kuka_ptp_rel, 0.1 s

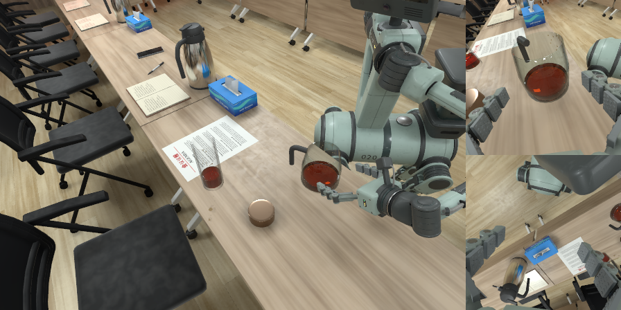R joints 162 10 -106 67 -23 115 -116, 333 10 469, 0 0 -100, 0 100 0, 116. L joints 97 135 -95 97 150 -90 91, 241 528 90, 56 -71 -42, -78 -62 1, 116. Torso joints 215. Camera 342 1063 697, 23 -68 -70, -97 -21 -12

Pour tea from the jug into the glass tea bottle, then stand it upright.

L: PTP_REL {A1 -0.99, A2 -0.35, A3 2.56, A4 -2.08, A5 0.83, A6 -2.40, A7 0.79}
